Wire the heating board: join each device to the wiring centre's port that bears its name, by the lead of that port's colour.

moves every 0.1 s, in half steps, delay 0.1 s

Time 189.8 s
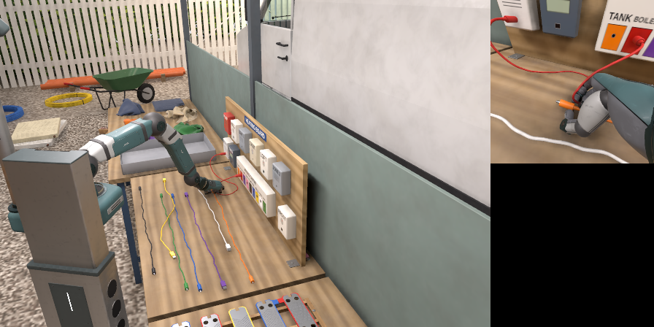C524 R451745708487583554597500524009t518530606i518564607m506544574e403626637

Ri501495500
Rt500501500
Rt500502500i500495500
Rt500503500i500495500
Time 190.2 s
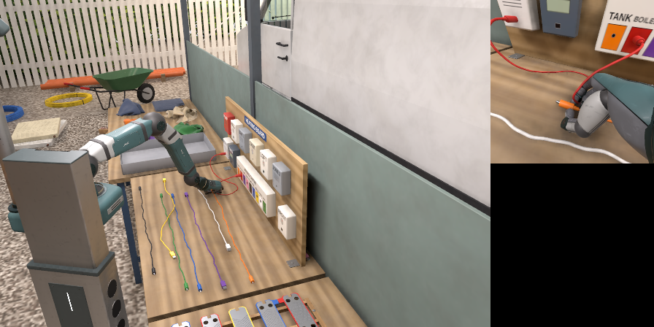C524 R451745708486583554597500524005t518532606i519559608m506544574e403626637

Rt500501499i500498499
Rt501506497i501494496m500500498
R500500502t501511495i502490494m500500497
R500492502t501513494i502488494m500500497
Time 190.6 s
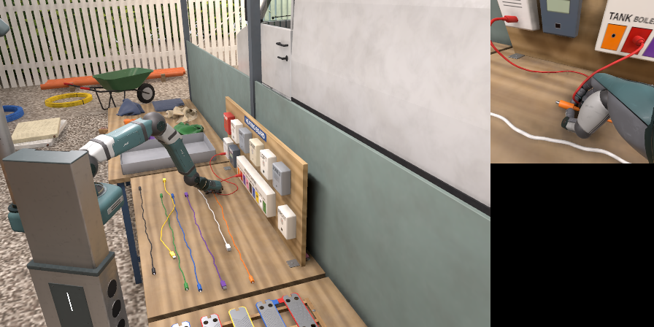C524 R451745708486583554597500524002t518533606i518557607m506544573e403626637

R502482498m500500497
R501470494m500500497
R502458492t502513494m500500497
R502456492m500500497
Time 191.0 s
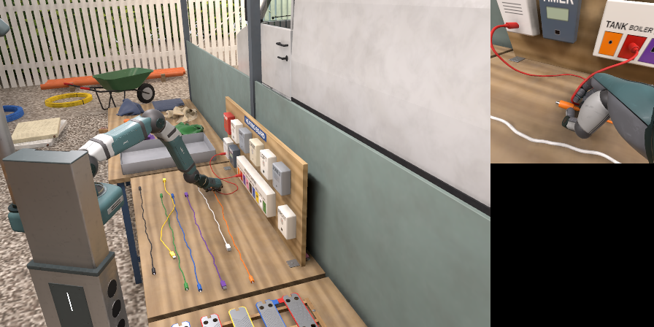C524 R451739707487583554597500523001t517534606i518557608m506544569e403620636

R502460492
R503476495i503488493m500500497
hold
R500500500500500500500m500500497
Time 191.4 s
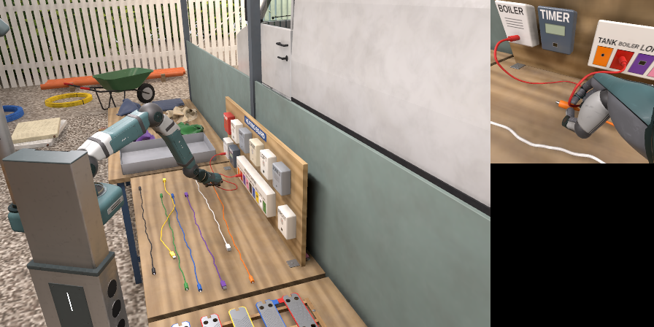C524 R451733706487583554597500523001t518534606i518557608m506544566e402616635

hold
R500494498
R506470491505510507500m500501498
R514446483509520516500
R522438474510526519500
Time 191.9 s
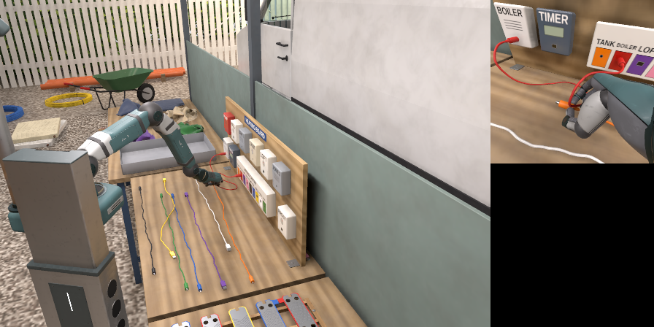C524 R452729705487581557598503519001t518534606i518557608m506544563e402610632

R526444467510528521500
R527452461510528521500
R530454455510530519500
R530456453510530519500
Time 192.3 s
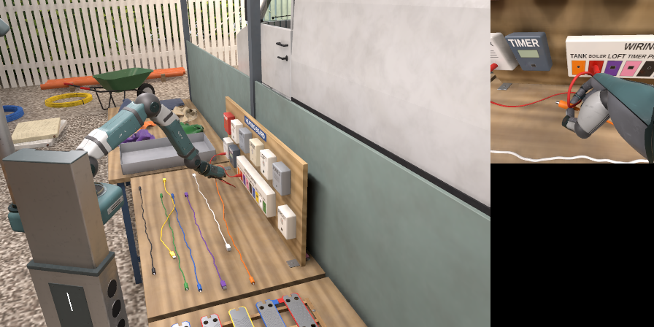C524 R457719699487575564599515502002t518534606i519557608m506545562e402603628

R529456451508530520500
R527458449508530520500
R530458447508530518500
R528460445508530518500
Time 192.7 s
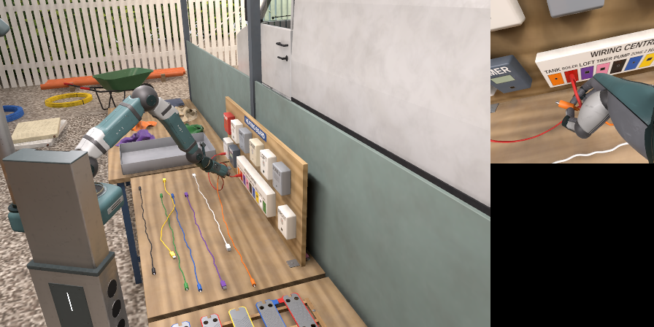C524 R463709689492569572594530482002t518534606i519557608m506545562e402594621

R528460445506530520500
R526460444506530520500
R526458446506530518500
R526460444506530518500
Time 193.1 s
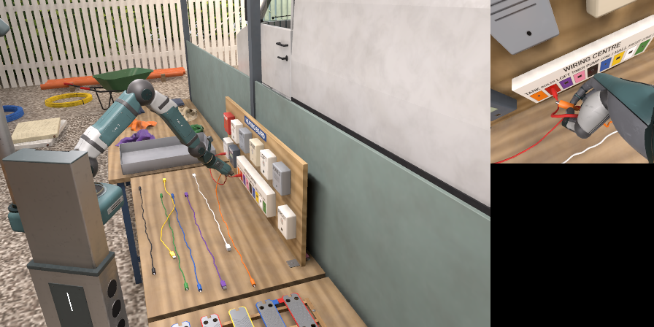C524 R470700677501564577581545462002t518534606i519557608m506545562e400585611

R526460444506530518500
R526460444506532518500
R526460444504532519500
R526460444504532519500
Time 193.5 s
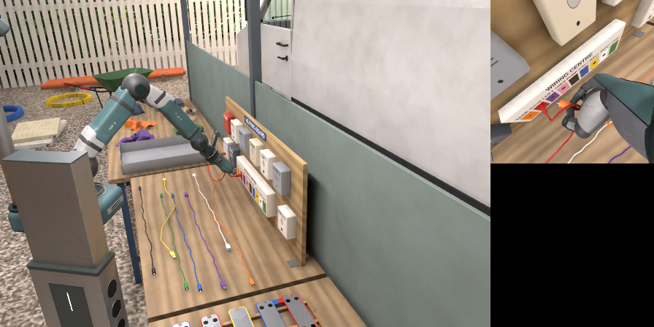C524 R475691665511561579563557447002t518534607i519557608m506545562e398579604

R526458444504532517500
R526456446504532517500
R526454444504532517500t502515491i503487493
R530454445504532517500t503517490
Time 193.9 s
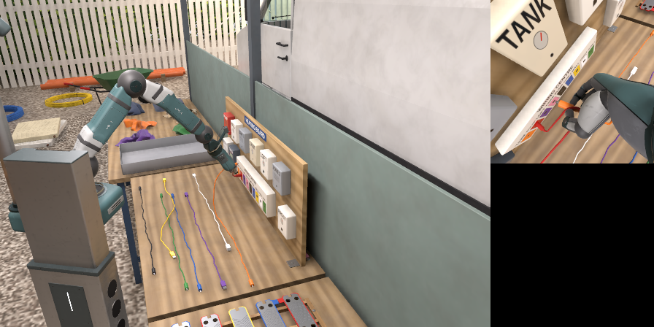C524 R480685657519561577544565438003t517532609i519556608m506545562e397577600

R530460453503530517500i501493497
R536474475503528517500t501509495
R537482488501526516500t500501502i500498502m500499512
R524490493502516511500t500502502i499501502
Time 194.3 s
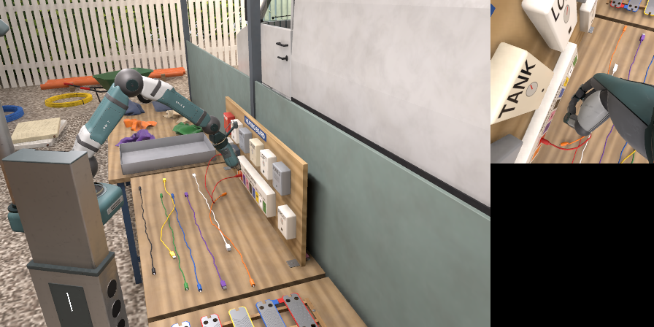C524 R487677647529562573521571432000t518540605i521550606m506545562e398575596

Rt500501501
Rt500506497i500496498m500500502
Rt500503497i500496498m500500497
Rt500502498i500497499
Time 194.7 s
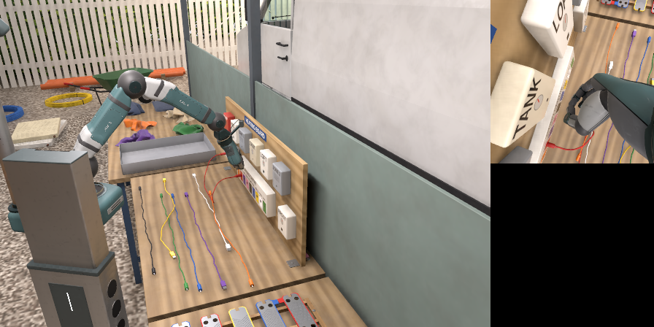C524 R491675646531563571513572431000t517540607i519551608m506543573e399576596

R500500500500500500500m500500497
Rt501502499i500499499
Rt500496500i499506500m500500501
Rt500490501i498514500m500500502
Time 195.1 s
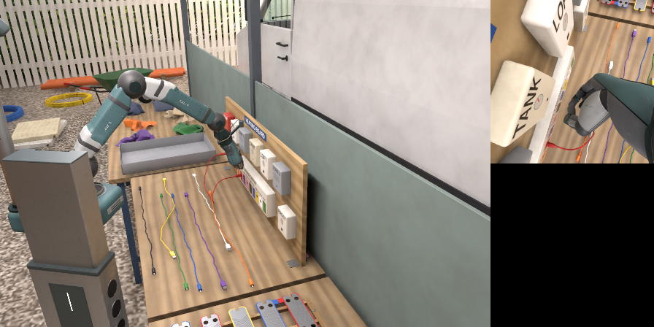C524 R491675646531563571513572431000t517539607i519552607m506543570e399576596

Rt500487501i498517501m500499503
Rt500489501m500500502
Ri499506500m500500502
Rt500498499
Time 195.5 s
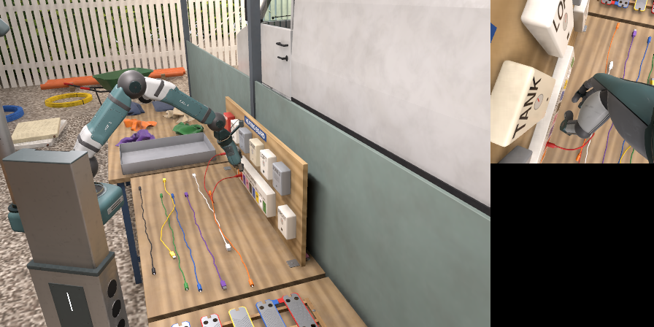C524 R491675646531563571513572431015t517526608i517568608m506543573e399576596

Rt500500499
R500498500
hold
R498498500
hold
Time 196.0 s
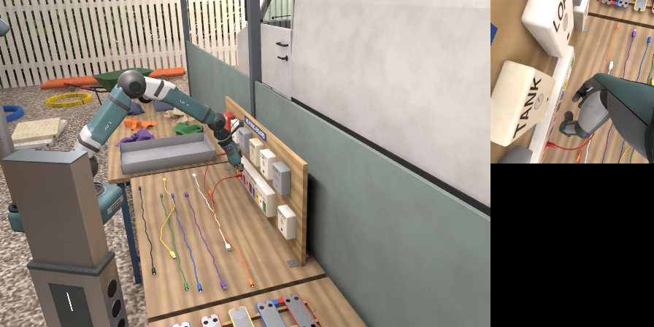C524 R490675646531563571513572431014t517526607i517568608m506543574e399576596

R496496499
R491490496
R483484494
R477476493
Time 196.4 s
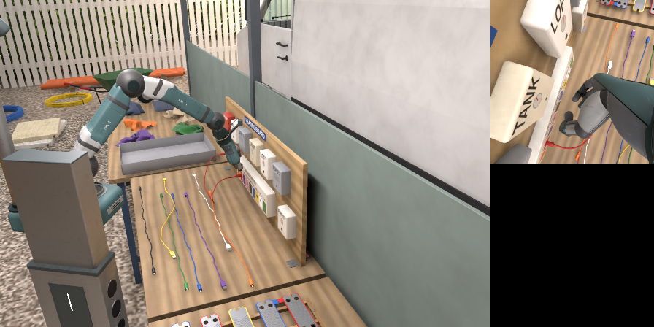C524 R489674646531563571513572431014t517526607i517568608m506543574e398575596

R473470492
R469468491
R473472492
R485484495
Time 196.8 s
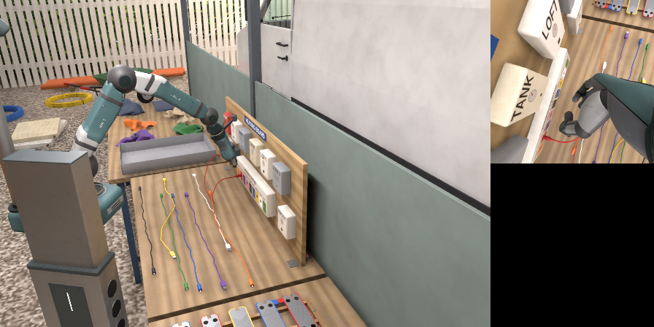C524 R483668644531563572513572432014t517526607i517568608m506543574e392571593

R496496499
hold
hold
R500500500500500500500
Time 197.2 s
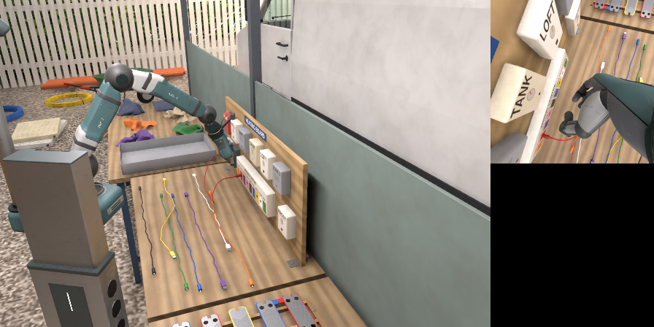C524 R482667644531563572513572432014t517526607i517568608m506543574e390569592

R500500500
R491504504500496498500
R465512513500484490500
R443524527499472484500
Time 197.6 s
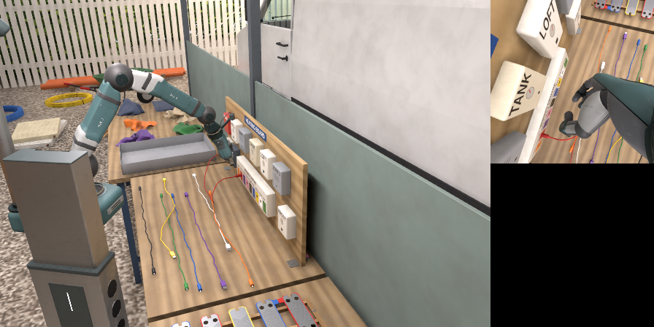C524 R481667644530562572515572432014t517526607i517568608m506543574e390569593

R439538546500466482500
R444550562500466482500
R448558571499466484500
R448560573499466484500
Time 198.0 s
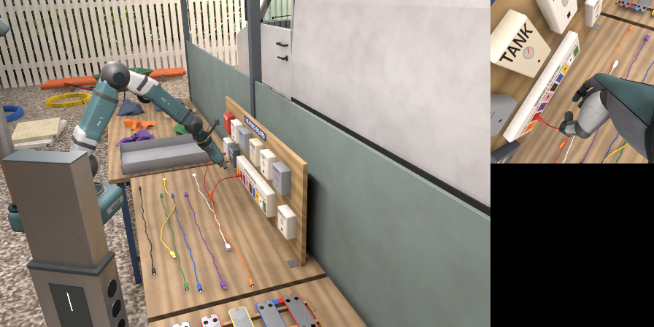C524 R467677656518559579543567440014t517526607i517568608m506543574e387569597

R449560575499466484500
R453562576499466484500
R455564576497466483500
R456564574497466483500
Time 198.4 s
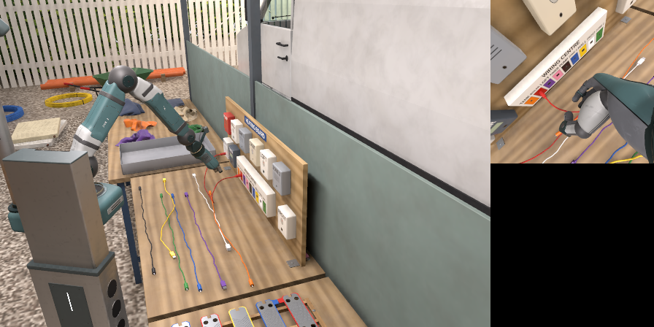C524 R458689670507558581562561451014t517526607i517568608m506543574e390573604

R457564575498466481500
R460564573498466481500
R464564572498468481500
R467564567498468481500
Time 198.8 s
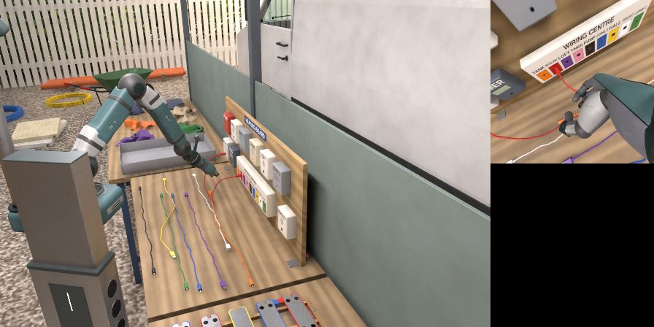C524 R448704687493560580582549470014t517526607i517568608m506543574e394585619

R470562563498468479500
R473562558496468479500
R479560551494470478500
R485556542495472476500
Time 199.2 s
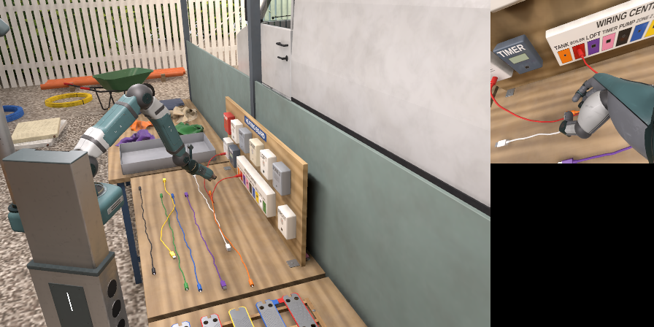C524 R442716698485564576592537487014t517526607i517568608m506543574e396595627

R491552531493472476500
R500548518491474476500
R507544504489476473500
R517538487487476473500
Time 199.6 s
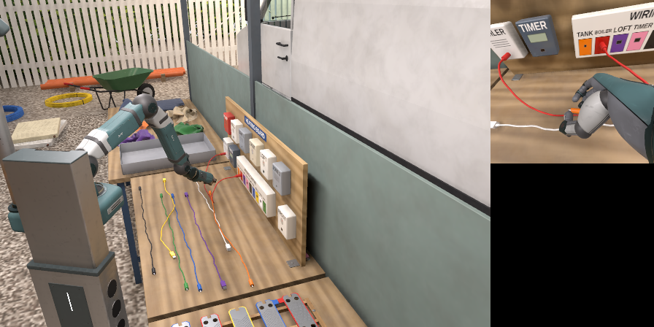C524 R441728703483572567598517507014t517526607i517568608m506543574e399608634

R527530469483480474500
R533528460483484476500
R528530463484486480500
R520528476488490487500
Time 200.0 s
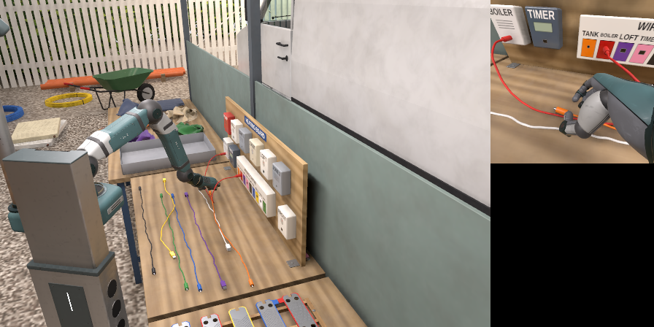C524 R447735697488581557598502518014t517526607i517568608m506543574e402612633

R509516488493494494500
hold
R502498498500500500500
hold
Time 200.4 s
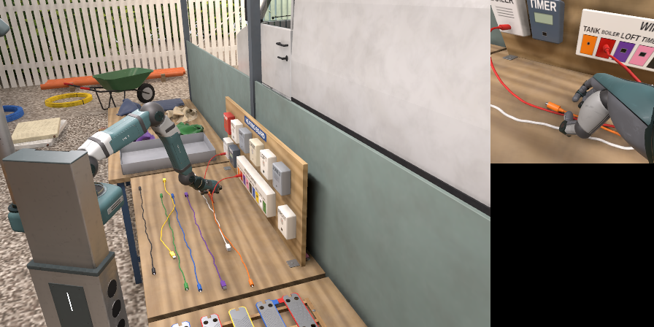C524 R449738694489584553598499521014t517526607i517568608m506543574e404614632

R500500500
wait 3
R496504520502498500500
R492510535
R491520535502498502500
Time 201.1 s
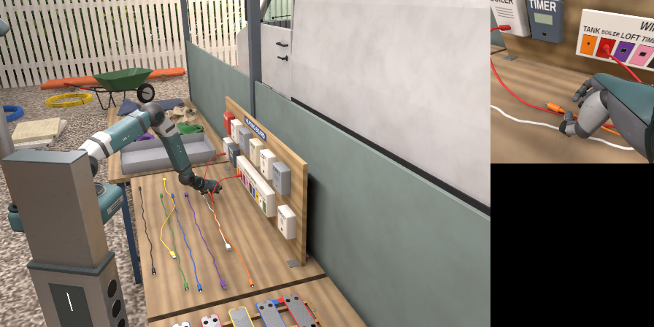C524 R448738696489584554598499522014t517526607i517568608m506543574e404615633

R493524525502498502500
R497526516
R498524508
R499514504
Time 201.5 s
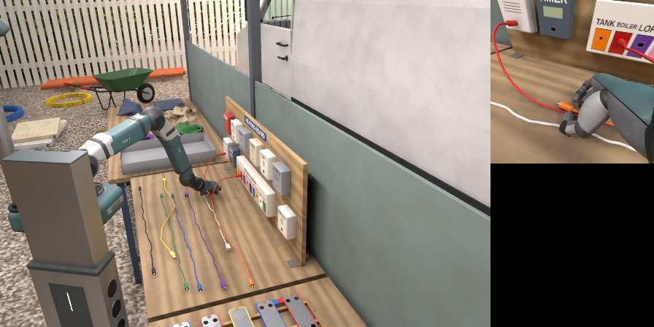C524 R447743702487583554597500523014t517526607i517568608m506543574e403622636

hold
hold
hold
hold
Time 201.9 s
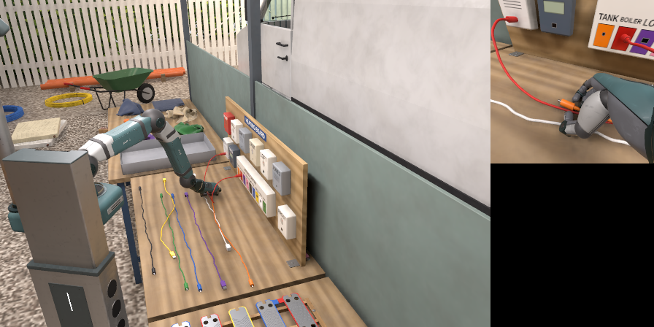C524 R447744702487583554597500523014t517526607i517568608m506543574e403622636

R500500500t501505500i501495500
hold
hold
Rt500502500i501495500
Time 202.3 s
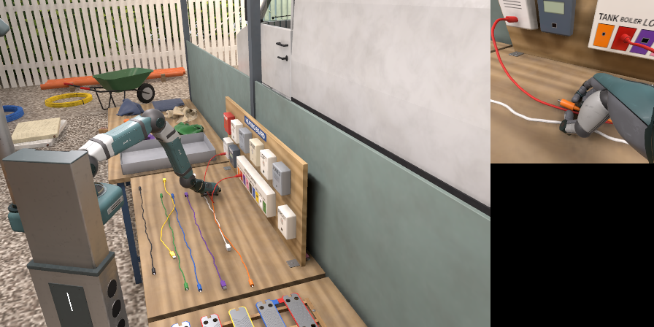C524 R447744702487583555597500523010t518529607i518565608m506543574e403622636

Ri500495500
Rt499497500i500495500
Ri500495500
Ri501495500
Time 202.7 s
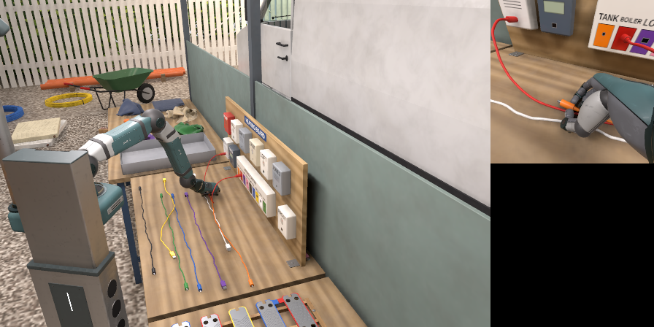C524 R447744702487583555597500523006t518530607i518559608m507543574e403622636

Rt500498500i501495500
Ri501495500
Rt500504499i500498499
Rt501510497i501494496m500500498
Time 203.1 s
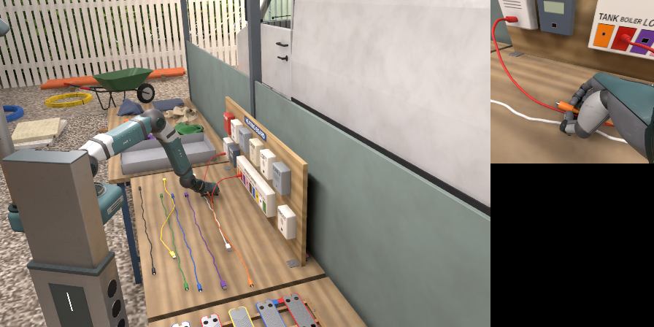C524 R447744702487583555597500523006t517527607i519554608m507543574e403622636

Rt502514495i502490493m500500497
Rt501514494i502488493
Rt501513494m500500497
Ri503487492m500500497
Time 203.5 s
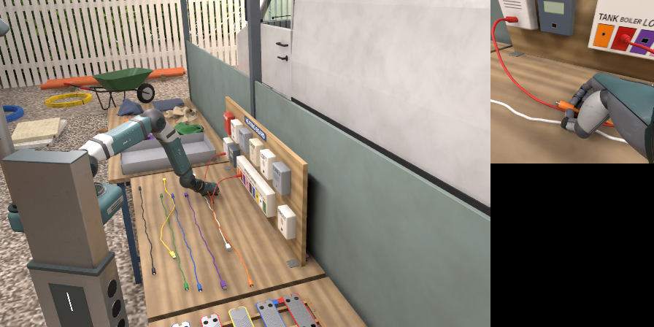C524 R447744702487583555597500523002t518532607i519555608m507543571e403622636

R500498500t501513493i502486491m500500497
R500490500m500500497
R500478498
R501462494i503485491m500500497
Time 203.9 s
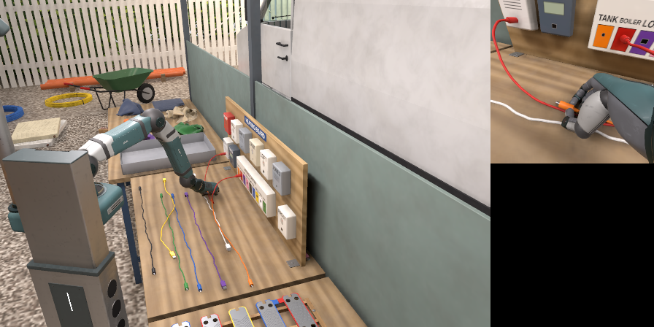C524 R447743702487583554597500523001t518533607i519555609m507543568e403621636

R502456492
R502456492m500500497
R501468494
R499484496
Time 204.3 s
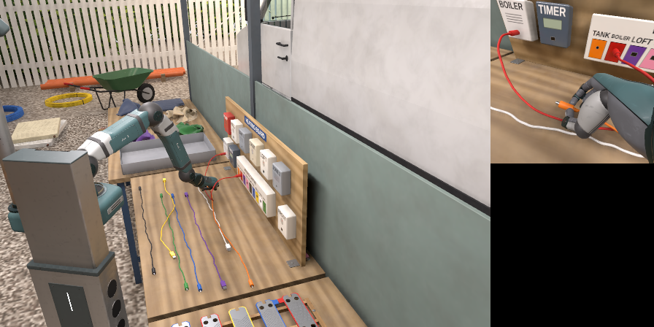C524 R447735700488583554597500523001t518533607i519555610m507543565e402614634

Rm500501499
hold
R500500500500500500500
R502484502501504504500
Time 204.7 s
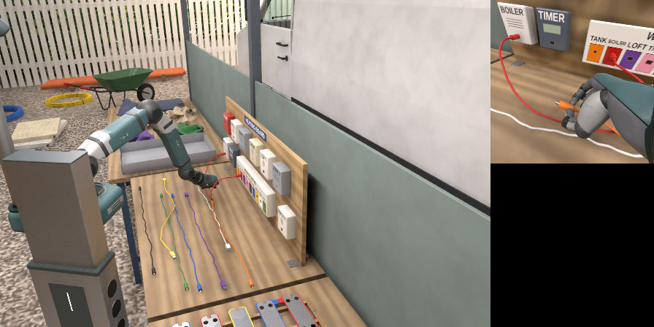C524 R447733700488583554597500523002t518533607i519555610m507544563e402612633

R502456509507512514500
R504438511510520521500
R507438508511524525500
R512446501511526525500
